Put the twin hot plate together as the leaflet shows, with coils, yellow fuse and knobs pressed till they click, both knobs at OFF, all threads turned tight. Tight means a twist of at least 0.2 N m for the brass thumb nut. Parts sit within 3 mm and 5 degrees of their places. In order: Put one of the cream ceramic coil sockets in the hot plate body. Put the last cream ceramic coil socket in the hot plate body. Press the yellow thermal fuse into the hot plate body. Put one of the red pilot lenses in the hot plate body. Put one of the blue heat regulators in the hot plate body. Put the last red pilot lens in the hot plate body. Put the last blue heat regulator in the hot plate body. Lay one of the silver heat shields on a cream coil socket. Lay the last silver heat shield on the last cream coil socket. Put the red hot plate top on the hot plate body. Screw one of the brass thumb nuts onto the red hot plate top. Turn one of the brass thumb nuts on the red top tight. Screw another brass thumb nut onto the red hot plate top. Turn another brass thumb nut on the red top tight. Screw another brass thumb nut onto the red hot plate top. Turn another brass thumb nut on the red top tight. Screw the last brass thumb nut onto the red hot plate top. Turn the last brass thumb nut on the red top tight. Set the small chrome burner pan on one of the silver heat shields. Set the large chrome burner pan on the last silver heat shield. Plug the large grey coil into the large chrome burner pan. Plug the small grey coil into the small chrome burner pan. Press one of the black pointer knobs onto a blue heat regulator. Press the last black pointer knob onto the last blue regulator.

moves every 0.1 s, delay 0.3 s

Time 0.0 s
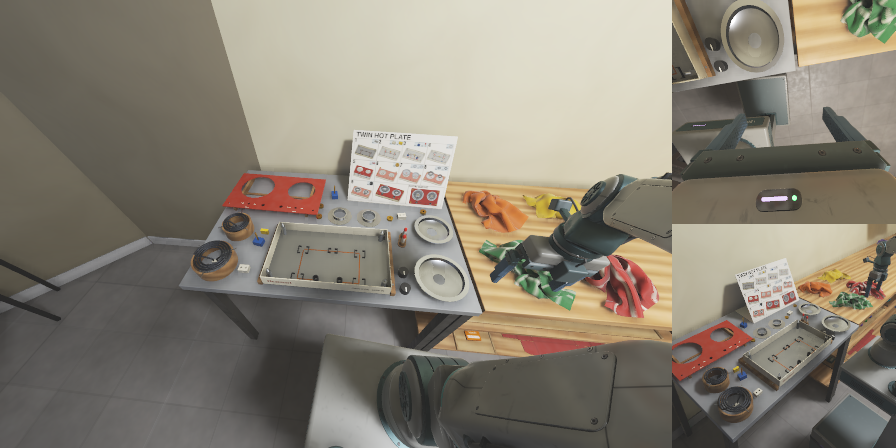C548 R601611307500600501599501483110e547519247

hold
R500503500
R500509500e500509500
R500518500e500518500
R500525500e500523501
R500526500e500522502
R500525500e500522502
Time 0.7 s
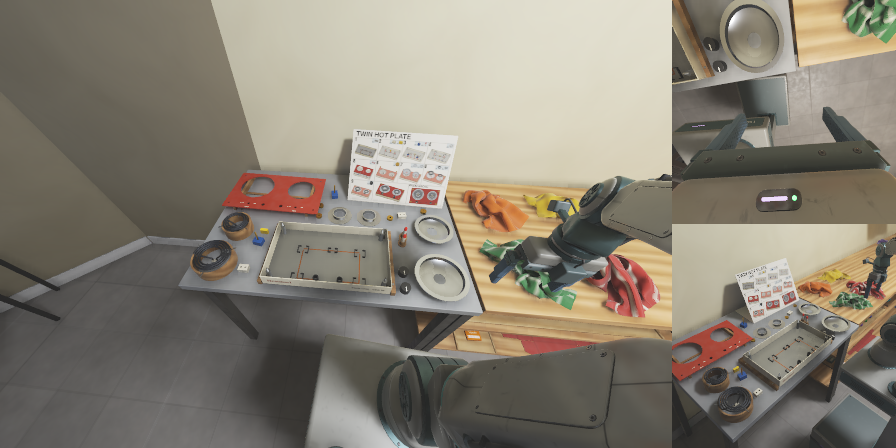C548 R601612307500600501599501483110e547519248

R500522500e500522500
R500519500e500522498
R500513500e500520496
hold
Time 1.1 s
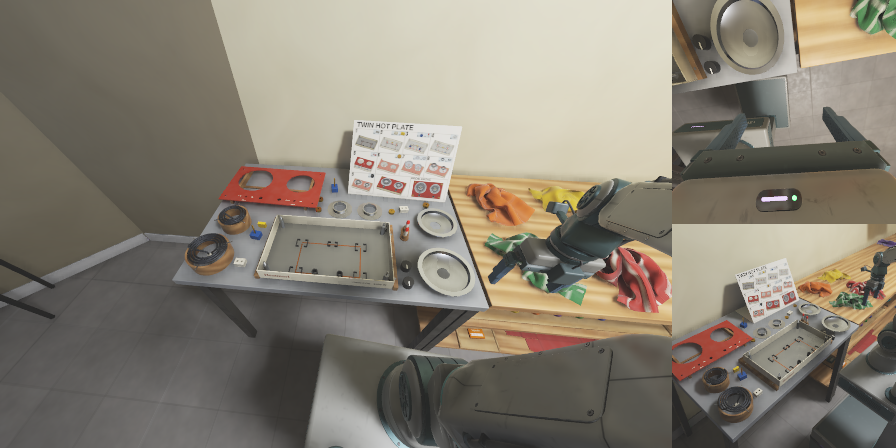C548 R601613307500600501599501483110e547519249

R500500500
hold
hold
hold
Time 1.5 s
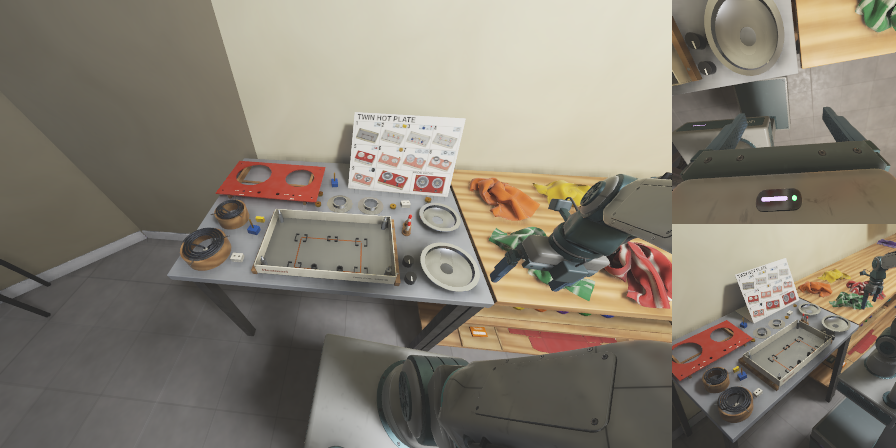C548 R601611307500600501599500483110e547519247

R500485500
R500468500
R500453500
R499450502
R496459513500499500500
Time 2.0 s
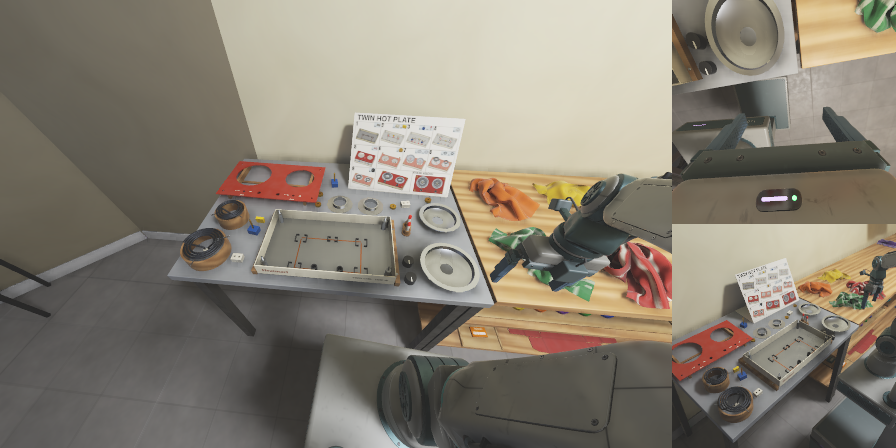C548 R601608307500600501599500483110e546519244

R493475524500499500460
R488496539499498500460
R485512547499497500460
R484521552500497500464
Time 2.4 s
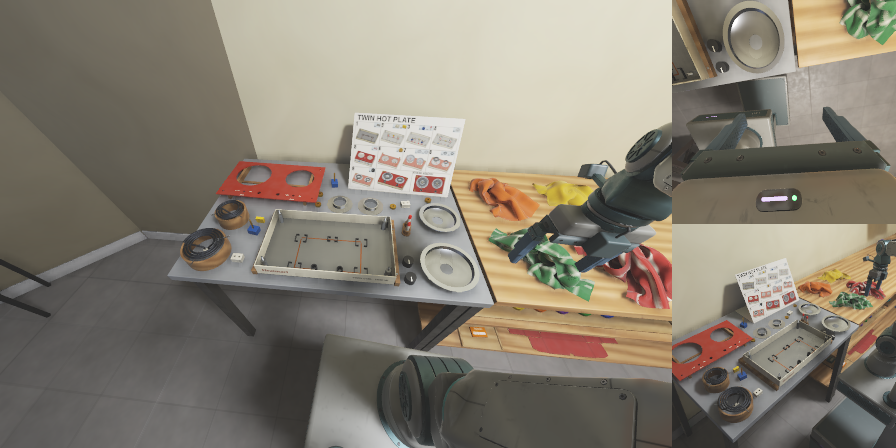C548 R600590310500600501599500484110e546519243

R484522551500497500500
R484522551501497501500
R484522551501497501500
R485522551501497500500
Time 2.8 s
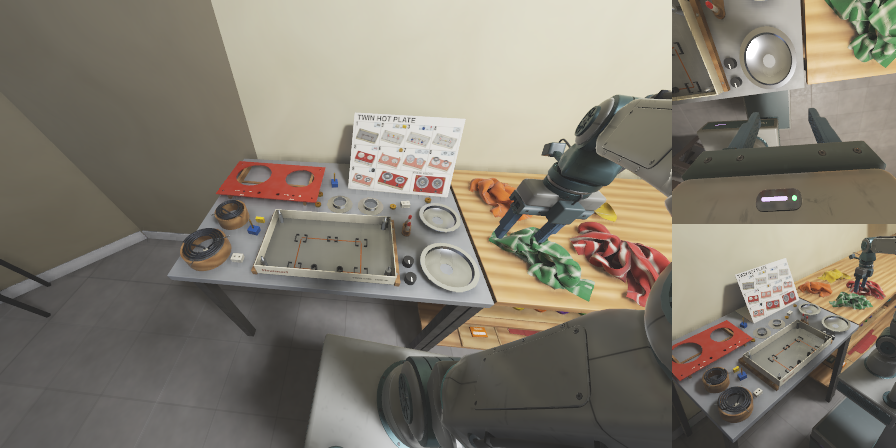C548 R594594329500600500599500487044e546518261

R484522550500497500500
R484523550500497500500
R484523550500497500500
R484523551501497500500
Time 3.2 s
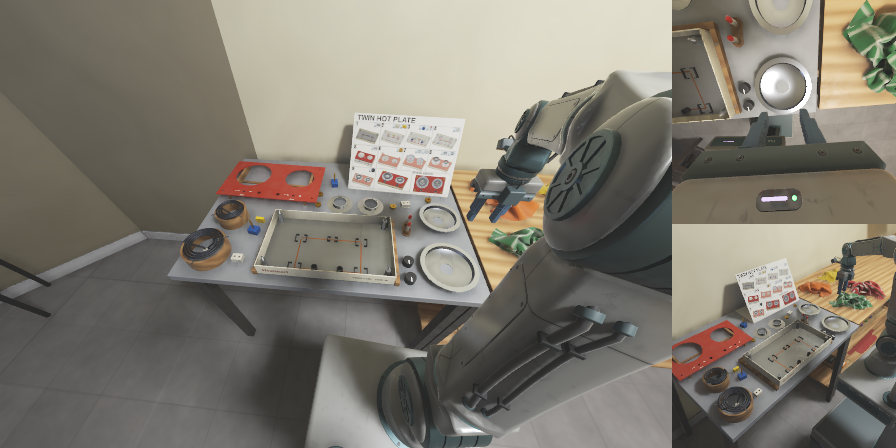C548 R588603350500600500600500492044e545521281

R484523551501497500500
R485523550500497500500e493522545
R485524549500497500500e493525544
R484526548
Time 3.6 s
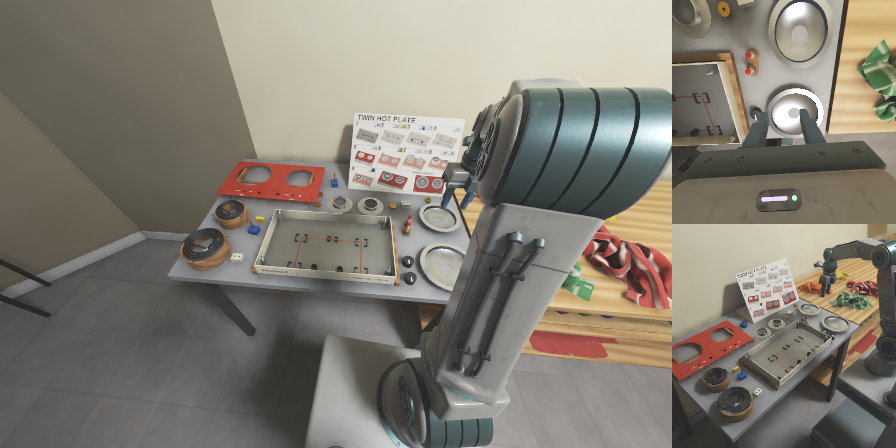C548 R581612371500600500600500496044e544527300

R485528547501498500500
R486530546501497500500
R487532545
R488536542500498500500
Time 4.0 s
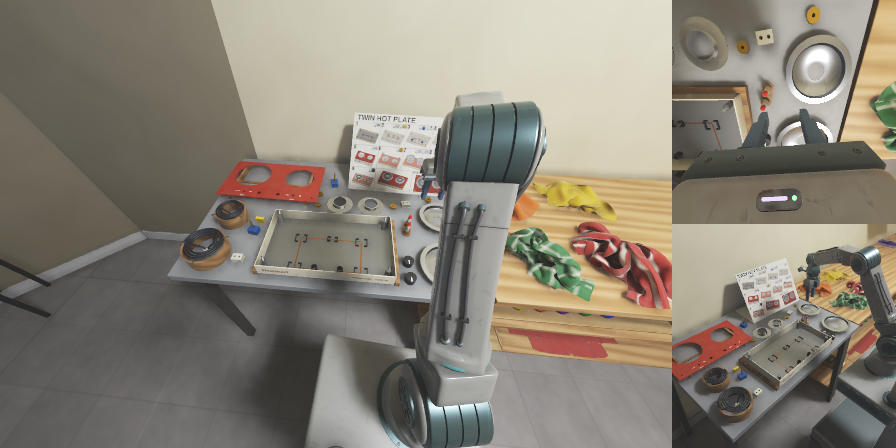C548 R575621391500600499600500499044e541539318

R489539537500498500500
R492541527501498501500
R495537516
R499523507
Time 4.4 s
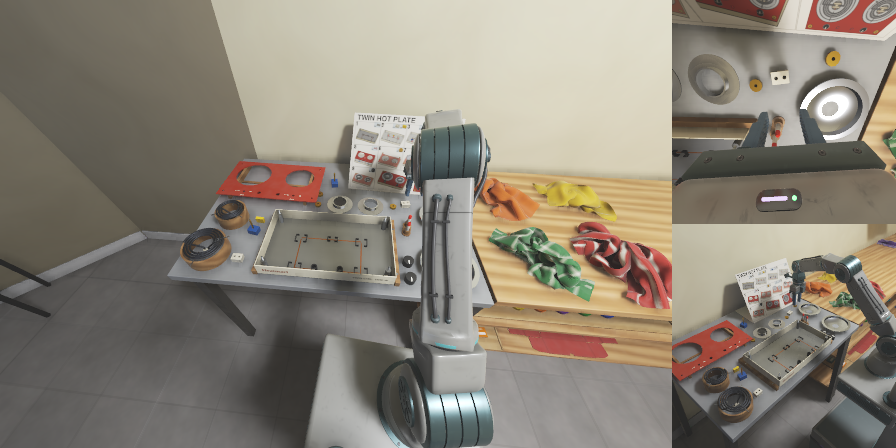C548 R570635410500600499600500503044e541554333

hold
hold
R500499499
R501501500
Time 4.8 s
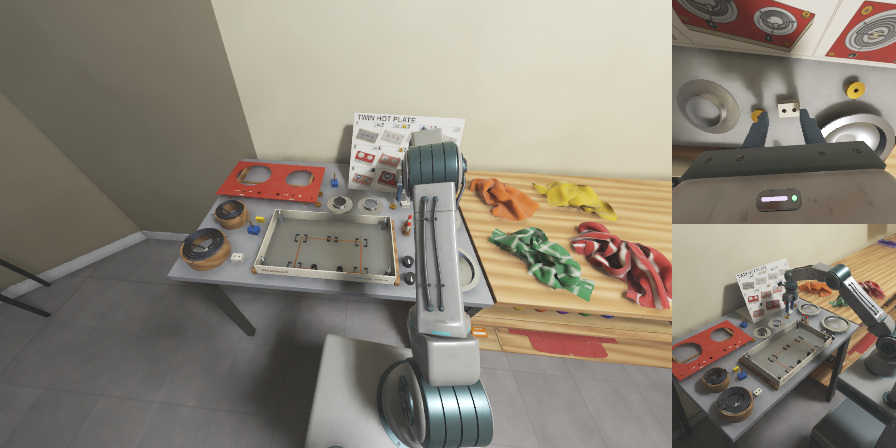C548 R568648416500600500600500505044e542560338

R504503500
R507507500
R506510500
R502512500500499499500
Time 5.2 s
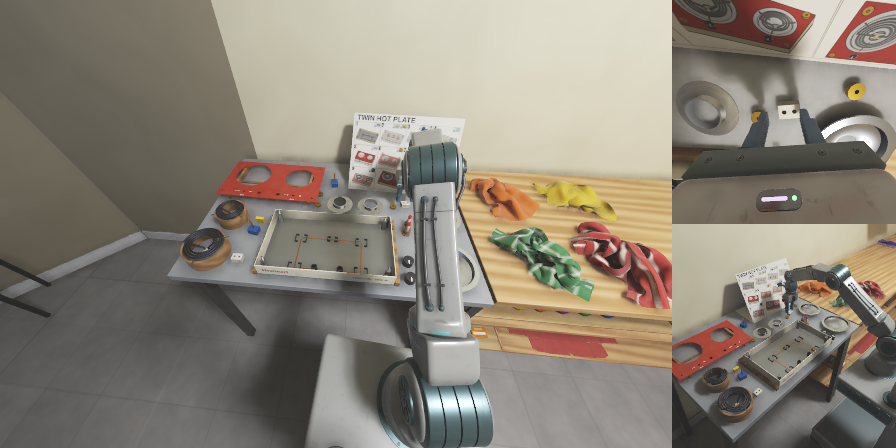C548 R568648416500600500600500505044e542560338

R500509500
R500505500500500500500
hold
hold
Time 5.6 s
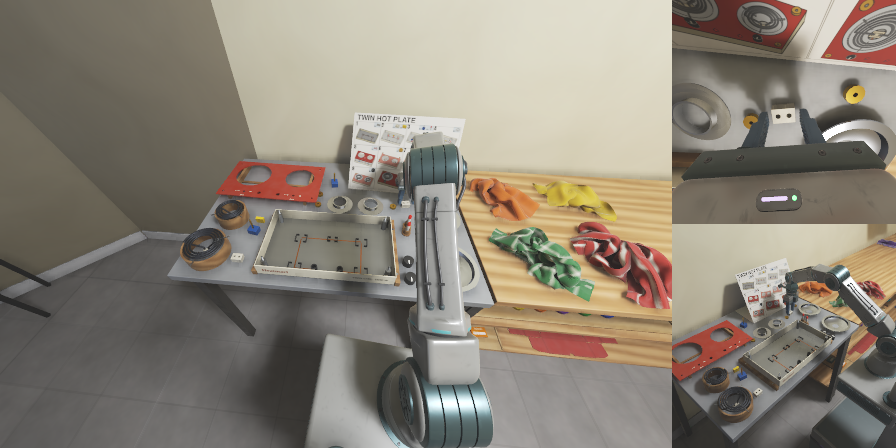C548 R570652416500600500600500505044e543562339

R499500499
R499500499500500500481
R500500500
hold
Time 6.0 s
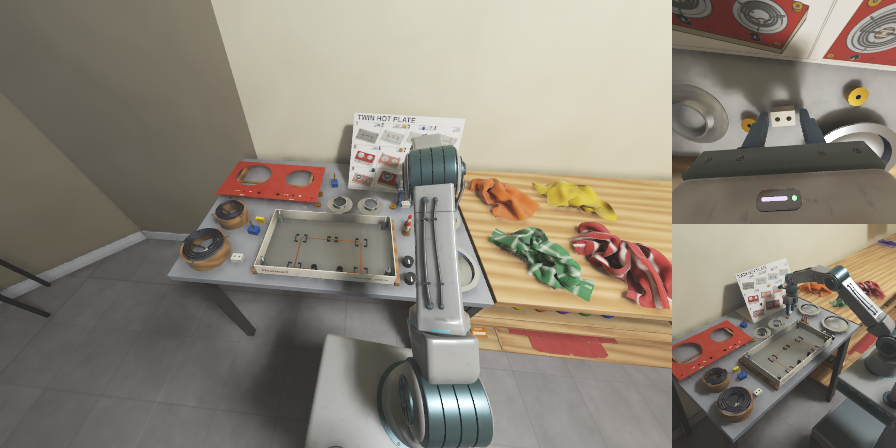C548 R570653416500600500600500505044e543562339

hold
hold
R500500500500500500492
hold
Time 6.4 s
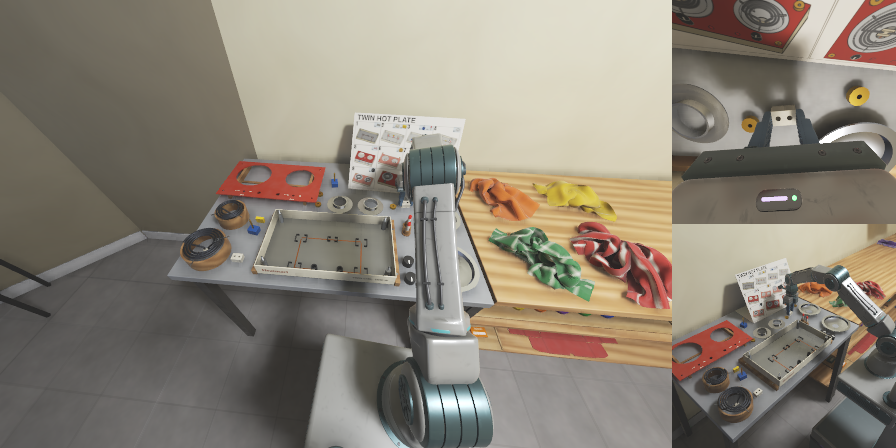C548 R570653416500600500600500505033e543562339

hold
R496485496
R490471490
R480464480500501500500
R473469472499503500500e478466472
R466475466499503499500
R463480463499503499500
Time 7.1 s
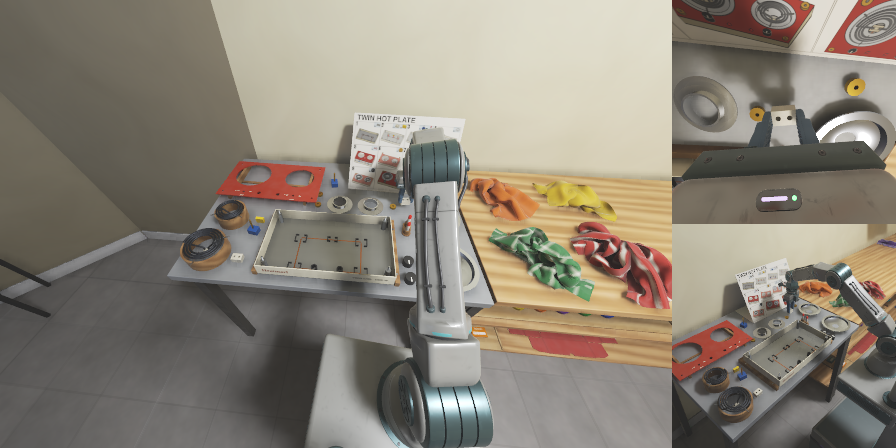C548 R566644412500600500600500504033e540555334

R462485461500503500500
R463488461500503500500
R462490460499503500500
R462491461499503500500
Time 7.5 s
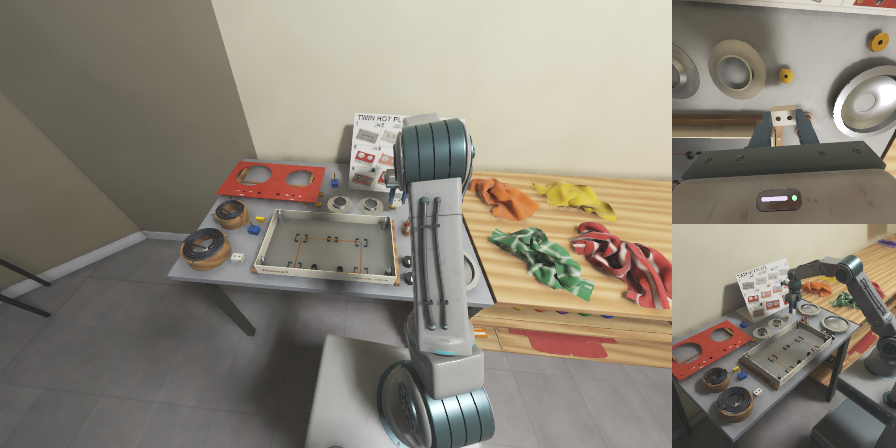C548 R551636397500600500600500500033e531541320

R461494461499504500500
R461498461500504500500
R463509462500503500500
R467518465500502500500
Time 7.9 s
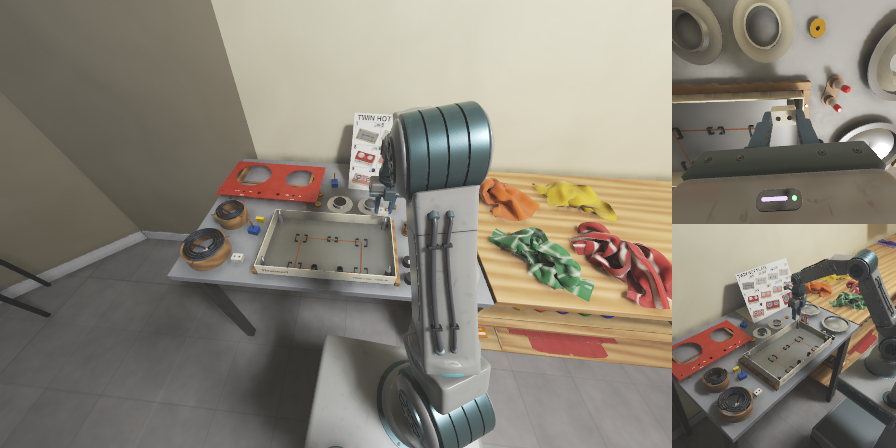C548 R535632381500600500600500495033e526532306

R476529475499502500500
R486533485
R495526494
R499513498
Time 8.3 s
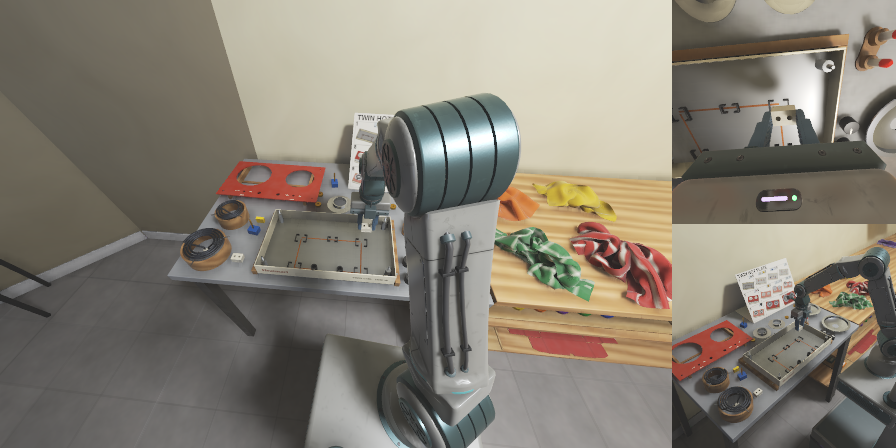C548 R522639368500600500600500491033e522528298

hold
hold
hold
R502502502501500500500
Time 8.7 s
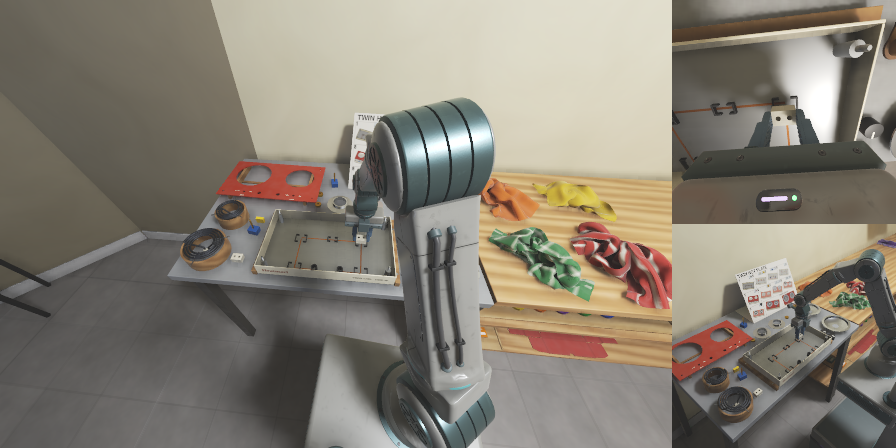C548 R521646366500600499600500491033e521530301

R503505503
R503508503
R501509501
R500506500
hold
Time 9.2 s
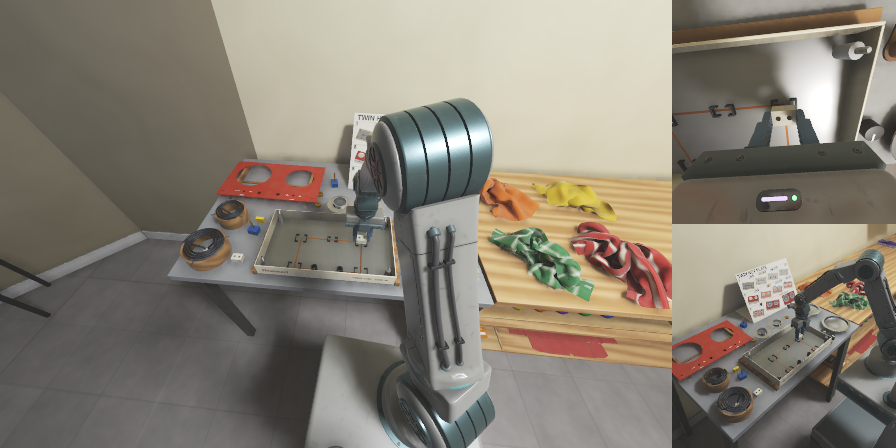C548 R521648367500600500600500491033e521531302

hold
R500502499
R500500499
hold
hold
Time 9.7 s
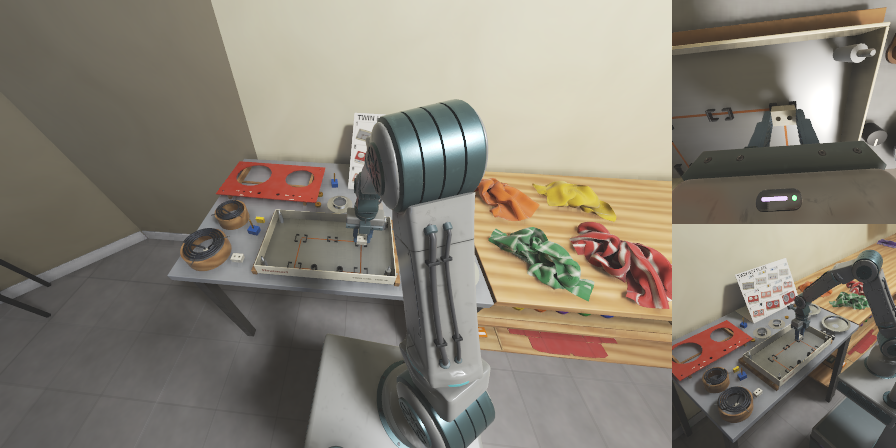C548 R521649367500600501600500491033e521531303

R501501499
R501502499
hold
hold
hold
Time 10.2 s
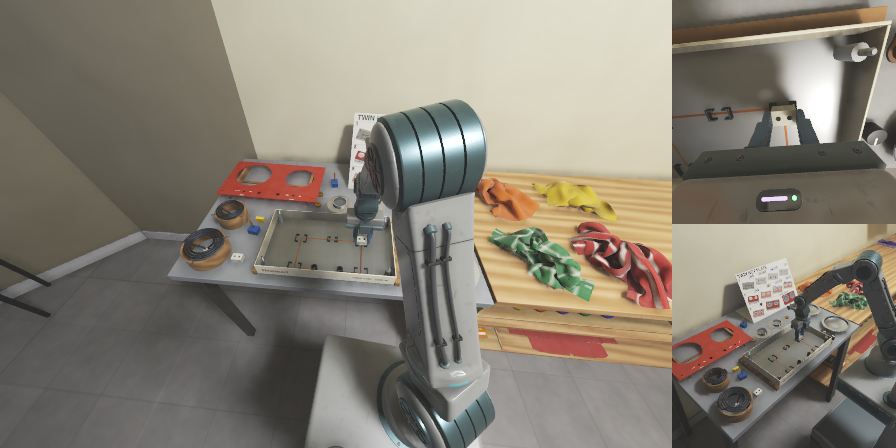C548 R521649367500600501600500491033e521531303

R500502500
R500504500500500500510
hold
hold
hold
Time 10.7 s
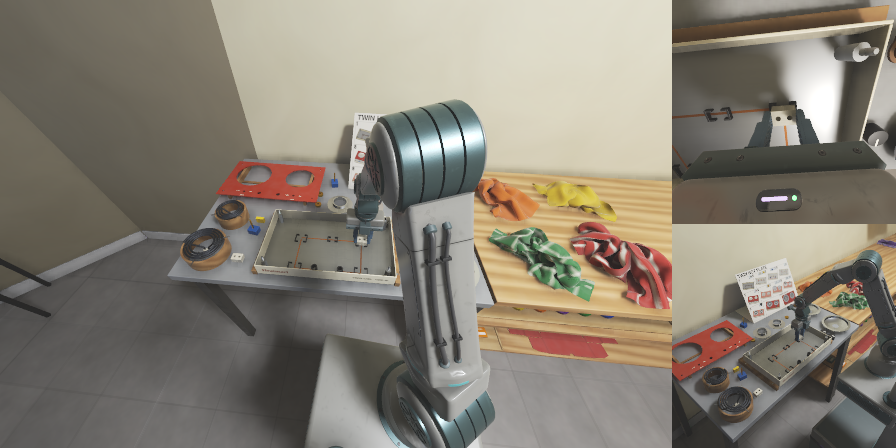C548 R521650367500600500600500491034e520532303

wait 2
R499488500500501500500e499497492
R494478499500503500500e499493485
R476479496500510500500e492494484
R458489493500518500497e482498487
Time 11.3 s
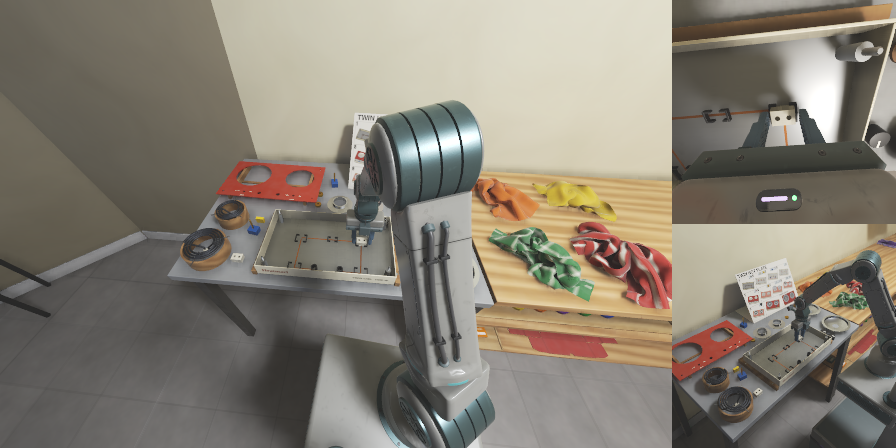C548 R521650367500600500600500491043e520531302

R446495492500522500500
R445495491500523500500
R446495491500524500500
R445496491500524500500
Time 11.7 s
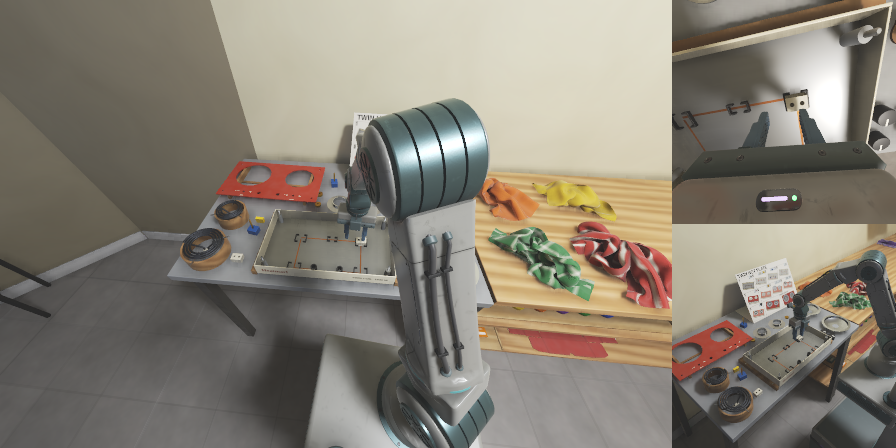C548 R510643365500600500596500473040e514530296

R445495491500524500500
R446495492500523500500
R446495492500523500500
R446496492500523500500
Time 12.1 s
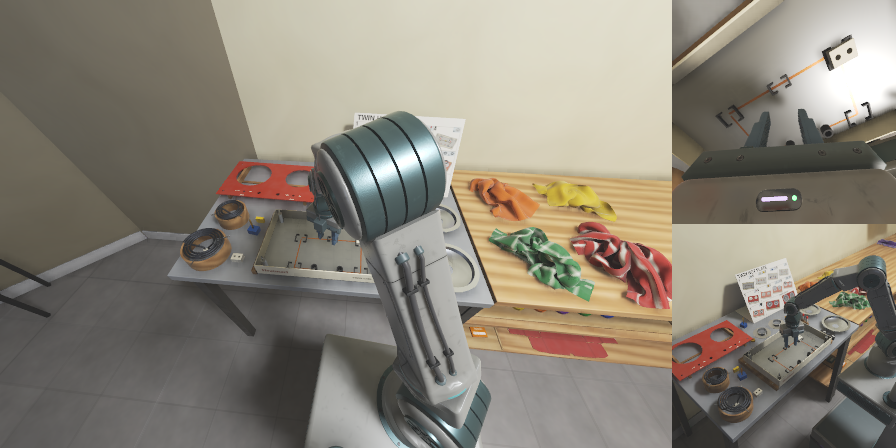C548 R487641361500600500582500443040e504532292

R445496491500524501500
R446496491500524500500
R446496491500524500500
R445498491500523500500e469520491
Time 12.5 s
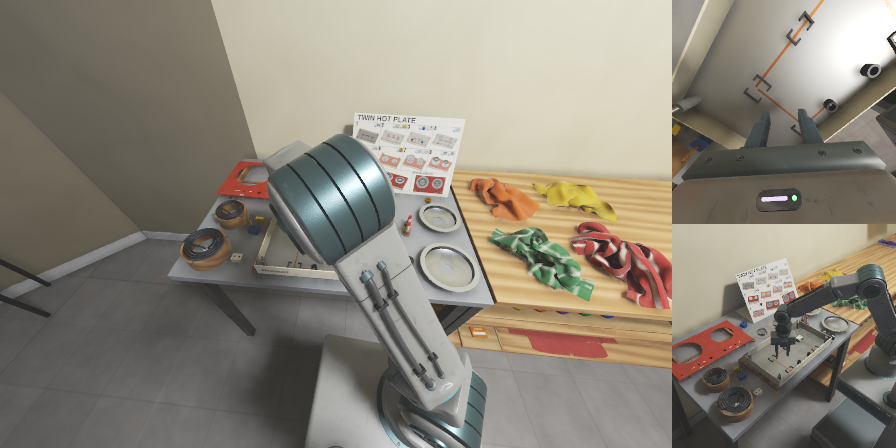C548 R465639358500600500559500420040e493537289

R446501492501523500500e469523492
R446503492501523500500e469526494
R447508492500523501500e470528496
R450514492500522501500e471530499
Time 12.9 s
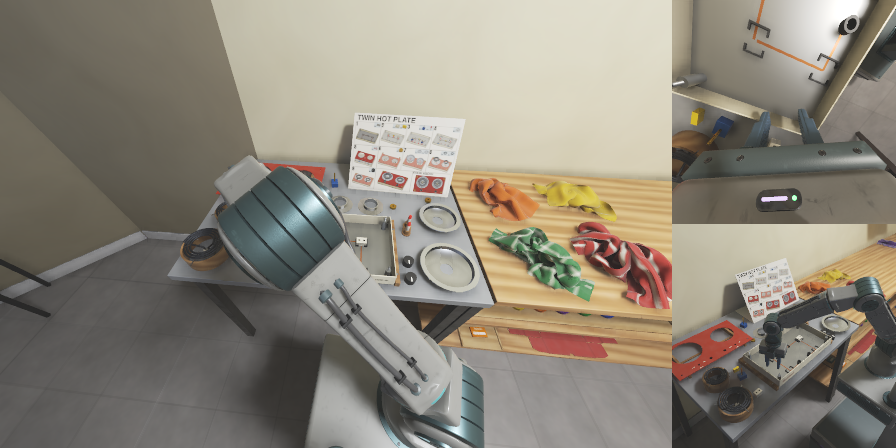C548 R442638355500600500529500404040e481545286

R462522494500517500500
R475525496500511500500
R489518498500506501500
hold
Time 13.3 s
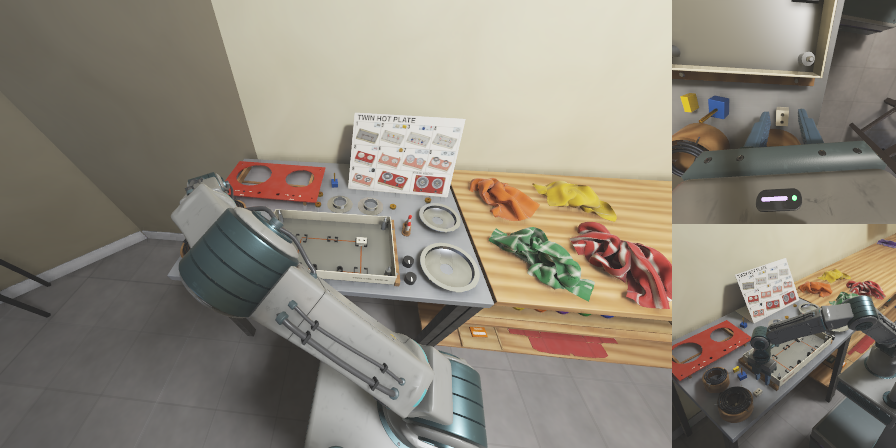C548 R421642352500600500498500400040e469557285

hold
hold
R505499505
R510498510501499500500
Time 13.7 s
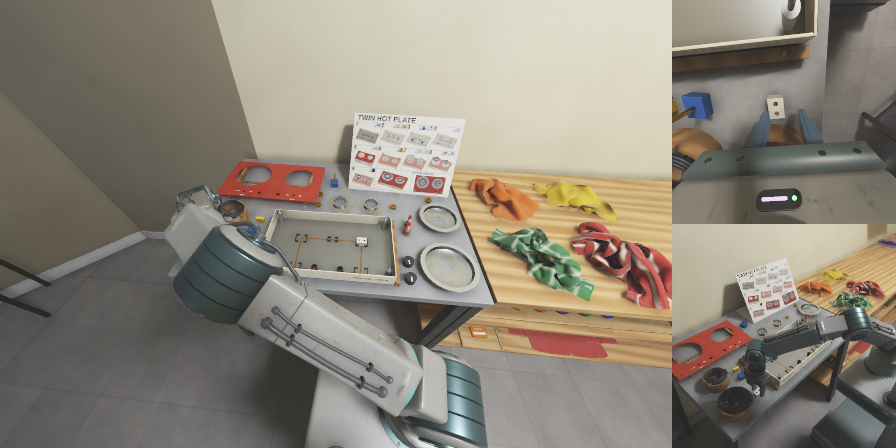C548 R416648351500600500491500400040e467560285

R509498509
hold
hold
hold
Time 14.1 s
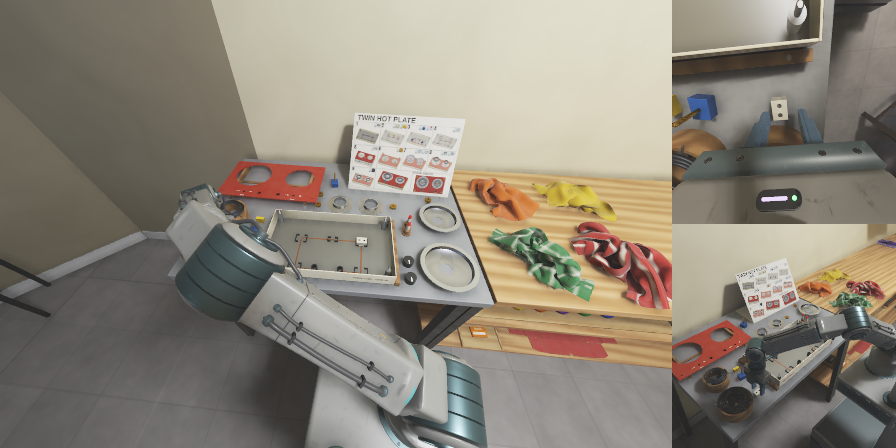C548 R419647353500600501492501400040e468559286

hold
R499505500
R498509500500501500500
R498512500
R499511500
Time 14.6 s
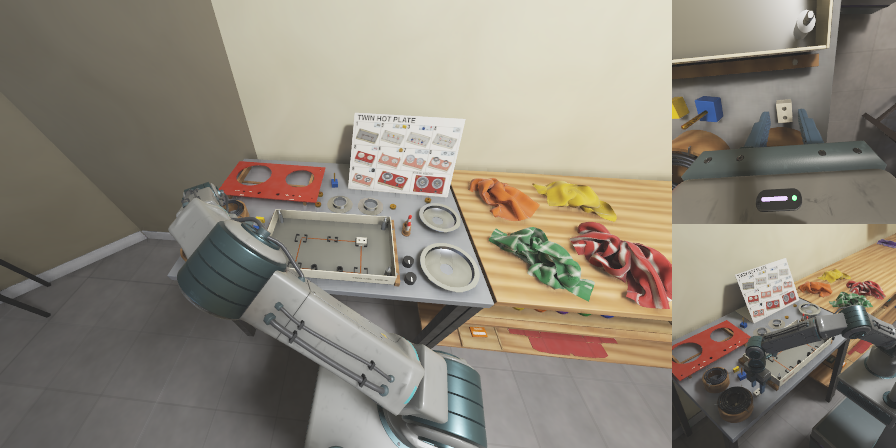C548 R419647354500600501492501400040e468560287

R500509500
R500505499
R500502499
hold
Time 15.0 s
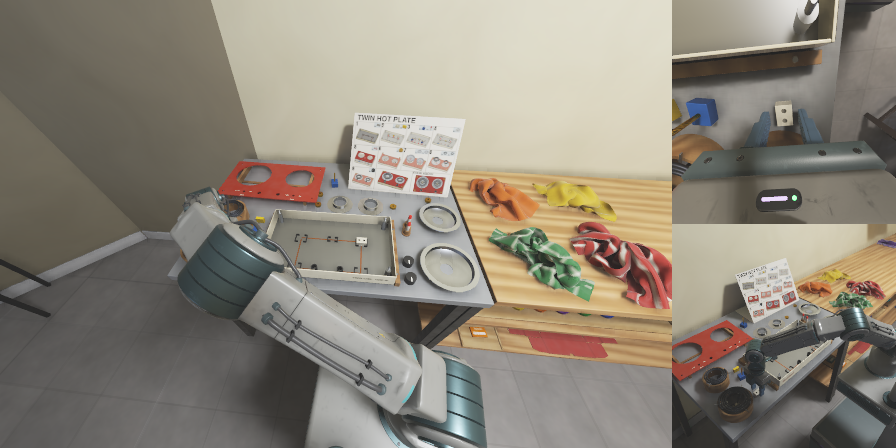C548 R418652354500600501491501400040e466562287

R501500500500500500475
hold
hold
hold
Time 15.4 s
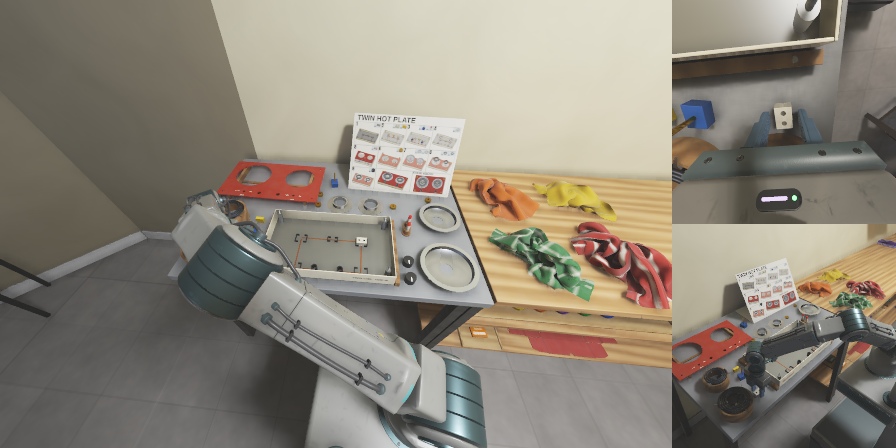C548 R418653353500600501491501400040e466562287

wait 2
R502481501
R507464503
R519455507
R533462512
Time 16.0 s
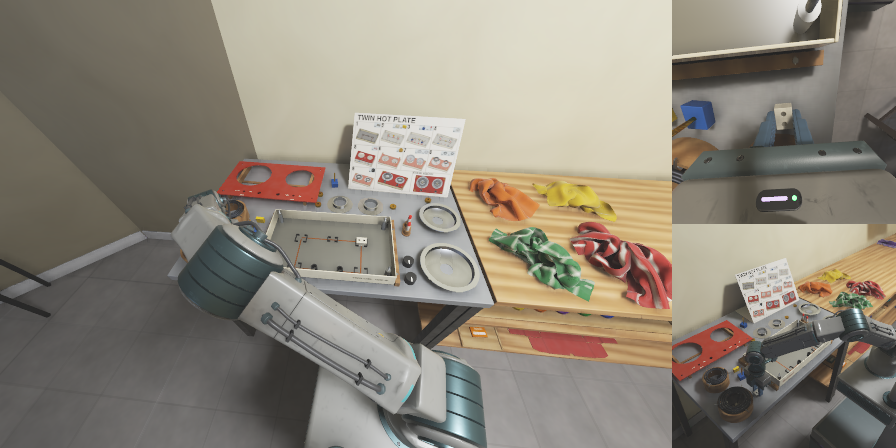C548 R419653353500600501491501400023e467561287

R545476517
R552491519
R555503520e518486506
R555509519
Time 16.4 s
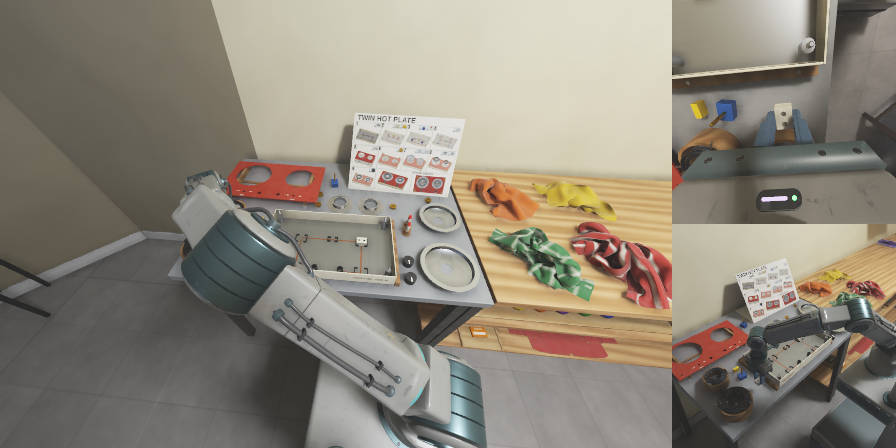C548 R428636357499600501491501400023e475551287

R554512519
R552514519
R545518516
R534519511
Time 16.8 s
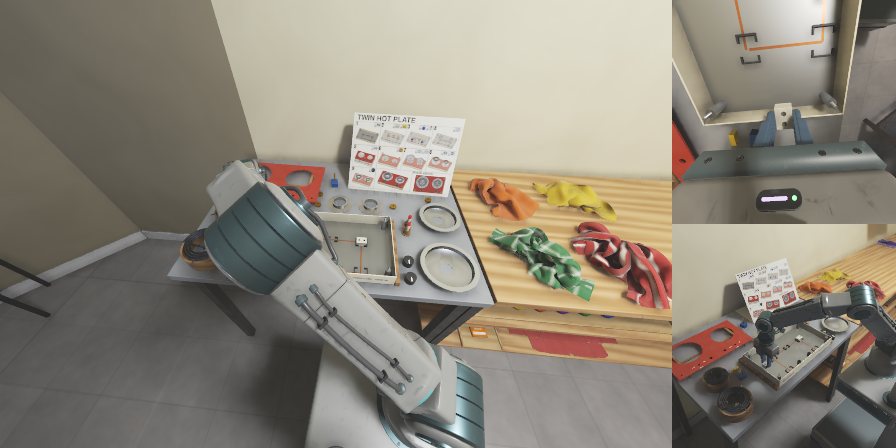C548 R450638365499600501491500400023e483545291

R519515506
R507508503
R501503500
hold
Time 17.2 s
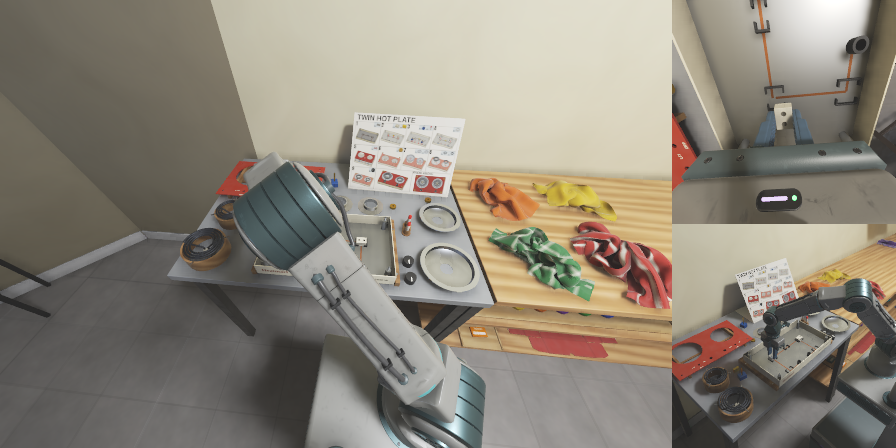C548 R467645370500600501491501400023e486545296

hold
hold
R502497503500499500500
R504494506
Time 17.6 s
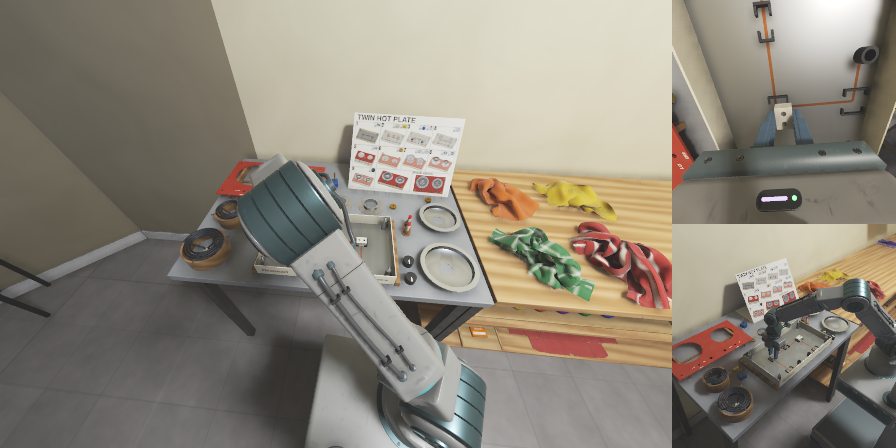C548 R468646371500600501491501400023e486545296

R504497505
R502501502
hold
R500501500
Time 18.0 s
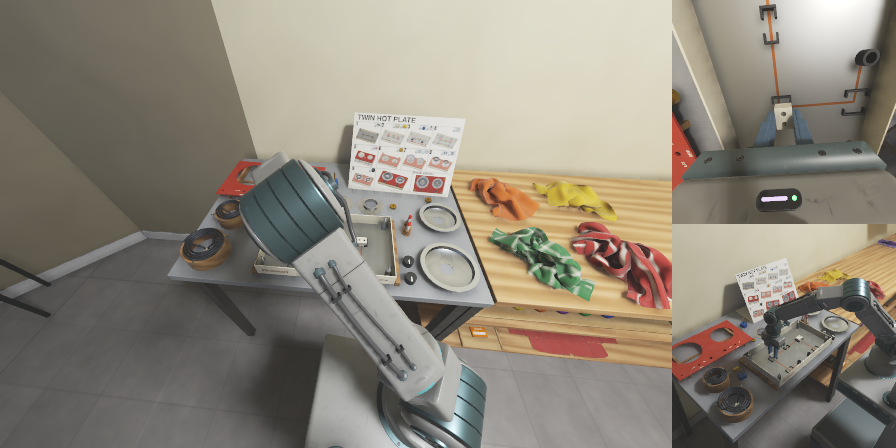C548 R469645372500600501492501400023e487545297

hold
hold
R501502500
R501505500
R501508501
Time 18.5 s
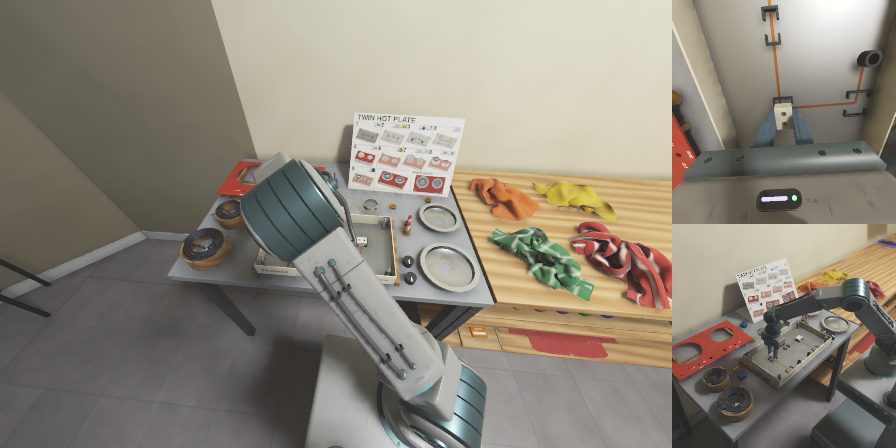C548 R469646372500600501492501400023e486546297

R501508501
R501506500
hold
hold
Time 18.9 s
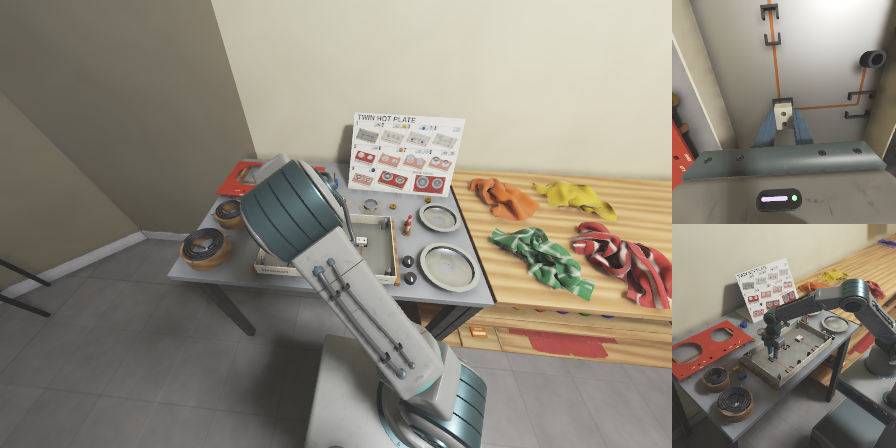C548 R469648373500600501492501400023e486547298

R500502499
R500500499
hold
hold
R501501499
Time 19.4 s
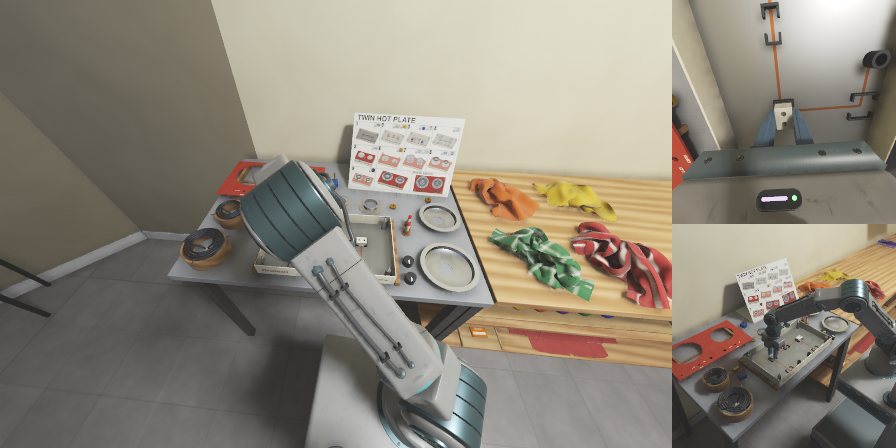C548 R469648373500600501492501400023e486546298

R501502499
R500502500
hold
hold
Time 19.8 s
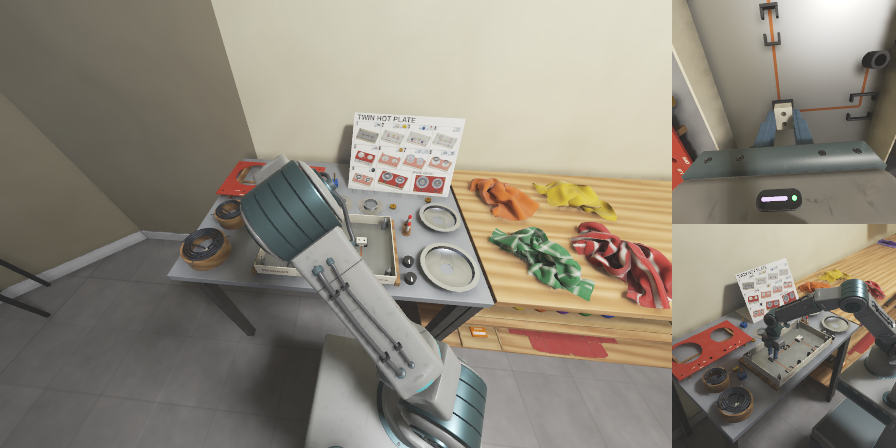C548 R469649372500600501491501400023e486546298

hold
R500502500
R500503500500500500510
R501503500
hold
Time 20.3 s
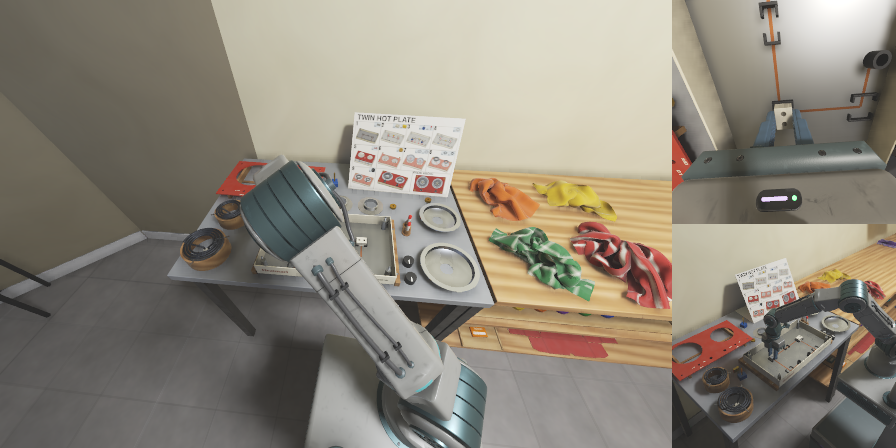C548 R469649372500600501492501400023e486547298

hold
hold
hold
R497485501
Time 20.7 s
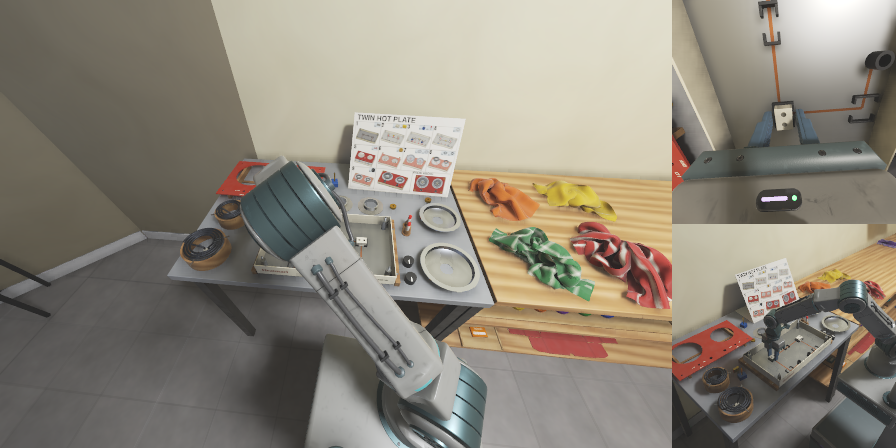C548 R469650372500600501492501400033e486547299

R493471504500501500500
R481464511
R468469518499502500495
R457478524
R453487527500502500500
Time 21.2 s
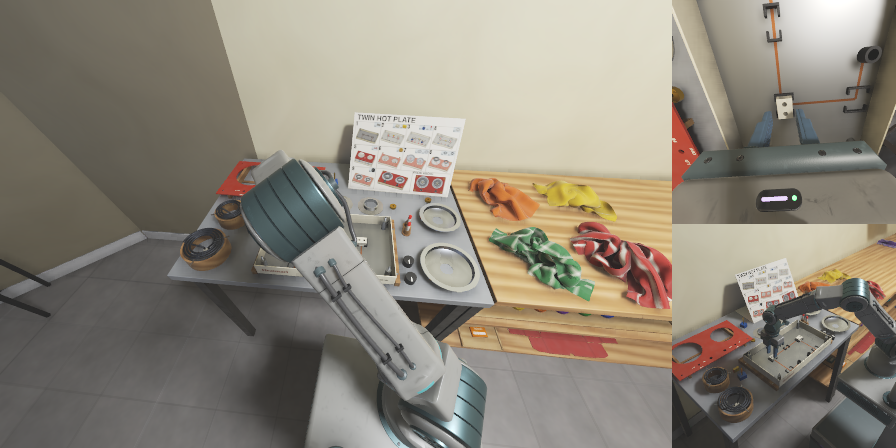C548 R466641374500600501491501400033e486546298

R452494528500502500500
R451499528500502501500
R455507526500502501500
R459514524500502501500
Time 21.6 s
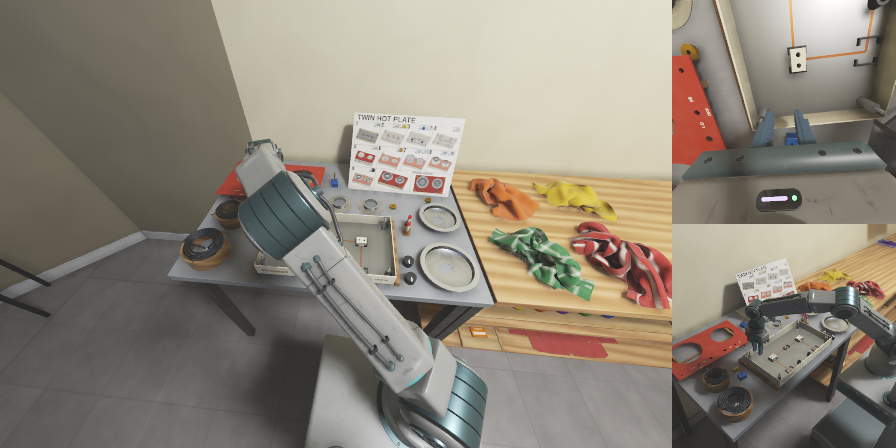C548 R447634385500600500488500401028e480557306

R469524518
R480531512500501501500
R491524506
R497511502
